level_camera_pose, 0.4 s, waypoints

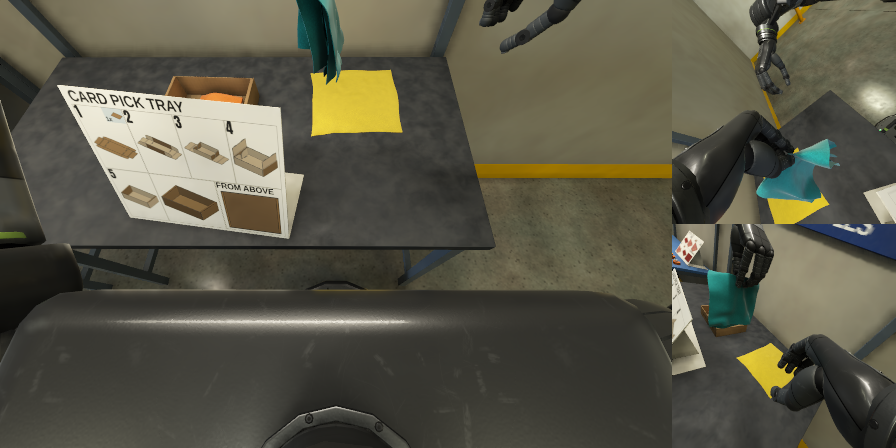R 225 201 373, -35 93 9, -47 -26 84, 29, tips 15 25 125, 21 69 126, 4 69 125, -13 70 121, -27 72 109. L -6 142 424, 0 100 0, -100 0 5, 0, tips 16 -37 125, 22 -51 126, 3 -50 125, -13 -47 122, -27 -49 110. Base. Head 0 66. Camera 574, 0 92 39, 100 0 0
R556550343465593509453474584029t500500500i500500500m500500500r500500500l500500500 L499535356500600500400500505000t500500500i500500500m500500500r500500500l500500500 B500500500 E500500

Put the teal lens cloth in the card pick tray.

R556550343465593509453475584029m500501501 L498536356500600499400500505000t501479492i498514495m501506496 B545614498 E501498
